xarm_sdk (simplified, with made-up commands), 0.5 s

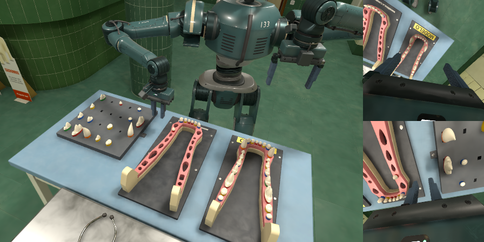R 330 -314 76, 1 0 -100, -30 -95 0, 27. L 416 100 320, 0 0 -100, 0 100 0, 110. Base. Camera 1074 -199 677, -76 -2 -64, -8 99 6
right.set_servo_cartesian([329.8, -313.5, 76.5, -179.9, -0.3, -17.5])
right.set_gripper_position(206)
left.set_servo_cartesian([416.5, 100.2, 320.1, -179.9, 0.0, 180.0])
left.set_gripper_position(850)
base.move(0.0, 0.0, 0.0)

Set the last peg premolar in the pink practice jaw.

right.set_servo_cartesian([263.7, -413.6, 70.6, -179.9, -0.1, -17.5])
left.set_servo_cartesian([416.5, 100.3, 320.1, -180.0, 0.0, 180.0])
base.move(-0.1, 0.0, 0.0)
